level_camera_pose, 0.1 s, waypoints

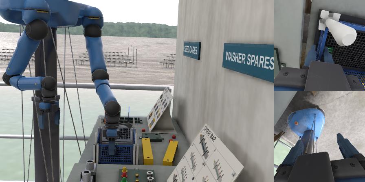R -453 464 1520, 0 100 0, -55 0 -84, 94. L -107 557 1399, 0 100 0, -5 0 100, 22. Base. Camera 1459, 1 17 99, 100 -4 0
R387616630500600500445500416094 L473639600500600500495500600022 B500500500

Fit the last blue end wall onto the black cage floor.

L473638600500600500494500600022 B500501500
